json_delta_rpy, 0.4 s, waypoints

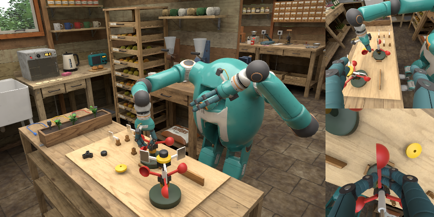R 536 -73 149, -6 -2 -100, 48 -88 -1, 3, tips 0 -11 145, 12 9 146, -12 9 146. L 428 171 384, 7 -78 -62, -99 0 -11, 126, tips 0 75 145, 12 -74 147, -12 -74 147. Base. Camera 1182 685 715, -66 -66 -36, -70 72 -3

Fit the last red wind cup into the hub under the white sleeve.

{"right": {"position": {"x": -27.1, "y": -18.0, "z": -8.0}, "rotation": {"roll": -2.4, "pitch": -0.1, "yaw": 1.4}, "grip": 0.00, "thumb": {"thumb_x": 0.0, "thumb_y": 14.3, "thumb_z": -6.9}, "index": {"index_x": 0.0, "index_y": -11.5, "index_z": -5.0}, "middle": {"middle_x": 0.0, "middle_y": -11.3, "middle_z": -5.0}}, "left": {"position": {"x": 0.1, "y": 0.3, "z": -0.1}, "rotation": {"roll": -0.1, "pitch": 0.1, "yaw": 0.2}}, "base": {"forward": 0.1, "left": 0.0, "turn_left": 0.0}}
